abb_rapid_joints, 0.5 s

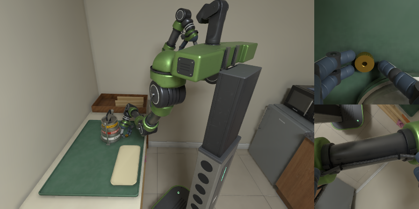R joints -5 80 126 -4 115 2, 276 -197 1513, 0 0 -100, 100 0 0, 126, tips 0 -75 146, 12 74 147, -12 74 147. L joints -19 27 60 -36 -105 -66, 589 115 847, 0 0 -100, -15 99 0, 31, tips 0 24 145, 12 -24 147, -12 -24 147. Torso joints 699. Base. Camera -289 667 1697, 61 -63 -48, -71 -70 3
T_ROB_R: MoveAbsJ [-5.2,79.8,125.7,-3.7,114.5,2.5], vmax, fine, tool0;
T_ROB_R: g_MoveTo 126.1;
T_ROB_R: Set_thumb [0.0,-74.8,145.6];
T_ROB_R: Set_index [11.5,73.6,146.7];
T_ROB_R: Set_middle [-11.5,73.6,146.7];
T_ROB_L: MoveAbsJ [-18.8,27.2,60.4,-36.2,-105.1,-66.5], vmax, fine, tool0;
T_ROB_L: g_MoveTo 31.3;
T_ROB_L: Set_thumb [0.0,24.4,145.3];
T_ROB_L: Set_index [11.5,-23.8,146.8];
T_ROB_L: Set_middle [-11.5,-24.2,146.7];
Set_torso [699.0];
Set_base [0.0,0.0,0.0];

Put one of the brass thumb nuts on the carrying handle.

T_ROB_L: MoveAbsJ [-18.7,27.3,59.5,-36.1,-104.4,-66.1], vmax, fine, tool0;
T_ROB_L: g_MoveTo 24.4;
T_ROB_L: Set_thumb [0.0,20.5,145.7];
T_ROB_L: Set_index [11.5,-19.7,146.7];
T_ROB_L: Set_middle [-11.5,-19.7,146.6];
